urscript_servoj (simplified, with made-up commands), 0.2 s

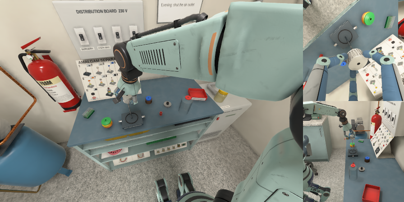R joints -30 0 98 -8 51 6, 440 232 223, 32 16 -93, 84 41 36, 48, tips 0 -25 147, 32 16 147, -32 17 147. Torso joints 161. Base. Head -11 46. Camera 59 194 573, 68 -14 -72, -20 -98 0
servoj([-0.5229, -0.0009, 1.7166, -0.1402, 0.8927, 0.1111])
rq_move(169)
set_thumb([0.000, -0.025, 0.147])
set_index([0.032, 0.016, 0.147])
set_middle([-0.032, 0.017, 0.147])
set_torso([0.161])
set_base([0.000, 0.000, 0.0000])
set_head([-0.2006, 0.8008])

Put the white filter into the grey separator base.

servoj([-0.5315, 0.0019, 1.7393, -0.1470, 0.8672, 0.1206])
rq_move(195)
set_index([0.013, 0.013, 0.142])
set_middle([-0.014, 0.013, 0.143])
set_head([-0.2033, 0.8004])
